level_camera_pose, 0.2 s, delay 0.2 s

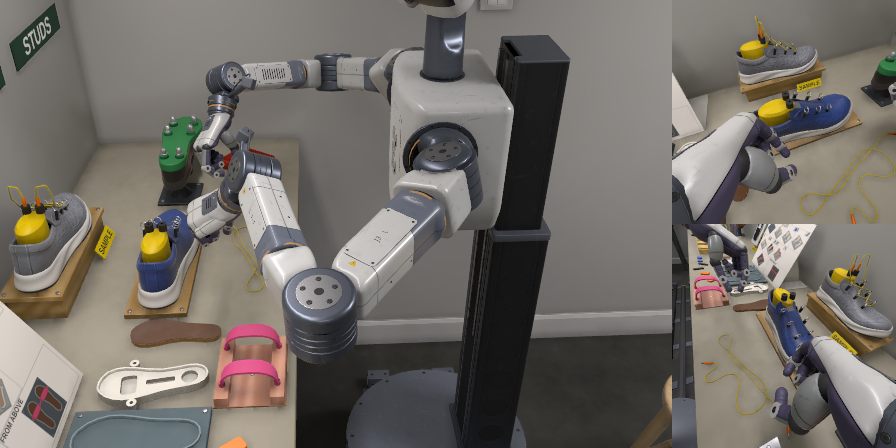R -248 740 1342, 35 89 -30, -67 1 -74, 8, tips 18 30 106, 18 63 108, 6 43 74, -10 41 66, -22 39 60. L -230 717 1087, 8 88 47, 99 -10 3, 4, tips 15 -33 124, 16 -60 125, 6 -44 74, -10 -40 66, -22 -39 60. Base. Camera 870, -1 54 84, 100 1 0
R438685586535589470433501426008t500500500i500500500m500500500r500500500l500500500 L442679522508588547599490503004t500500500i500500500m500500500r500500500l500500500 B500500500

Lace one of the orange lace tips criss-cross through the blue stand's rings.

R437688587540589481459499409008m500500501 Li500500501
